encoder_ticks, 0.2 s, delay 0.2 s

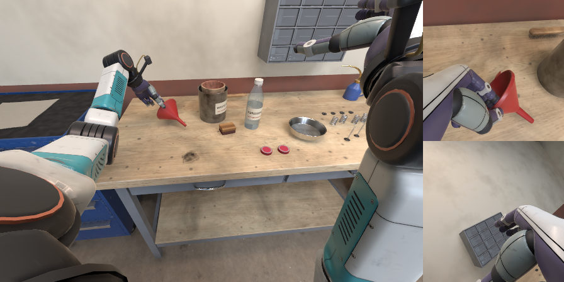R joints 38 -17 -30 132 -11 -71 72, 477 110 425, 53 84 -11, 79 -44 43, 93, tips 15 -10 122, 21 103 119, 4 105 123, -13 105 119, -28 102 98. L joints 39 53 23 58 45 -94 34, 495 645 109, 22 -62 -76, -52 -73 44, 0, tips 16 -41 121, 23 -54 121, 9 -53 122, -8 -30 73, -17 -31 64. Torso joints 434. Camera 109 55 454, 60 49 -63, 64 -77 0
2477,1854,1703,3546,1926,1241,2865,93,15,-10,122,21,103,119,4,105,123,-13,105,119,-28,102,98,2496,2648,2306,2703,2560,979,2436,0,16,-41,121,23,-54,121,9,-53,122,-8,-30,73,-17,-31,64,434

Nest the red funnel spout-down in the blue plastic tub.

2477,1854,1703,3546,1927,1241,2865,93,15,-10,122,21,103,119,4,105,123,-13,105,119,-28,101,98,2563,2661,2216,2829,2503,940,2485,0,19,-64,108,20,-41,116,5,-42,116,-8,-28,68,-16,-30,59,434
